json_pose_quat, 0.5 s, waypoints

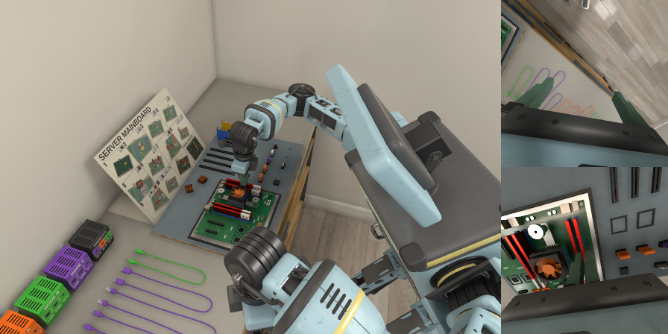R 448 -365 75, 0 0 -100, -49 -87 0, 5. L 526 199 299, 0 0 -100, 0 100 0, 110. Base. Camera 585 462 947, -14 -71 -69, -98 18 0
{"right": {"position": [0.448, -0.365, 0.075], "rotation": [0.001, 0.967, -0.255, 0.000], "gripper": 0.005}, "left": {"position": [0.526, 0.199, 0.299], "rotation": [0.000, 0.000, -1.000, 0.000], "gripper": 0.110}, "base": [0.000, 0.000, 0.000]}

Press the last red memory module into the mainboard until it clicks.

{"right": {"position": [0.448, -0.365, 0.062], "rotation": [0.005, 0.967, -0.255, 0.001], "gripper": 0.000}, "left": {"position": [0.526, 0.199, 0.300]}}
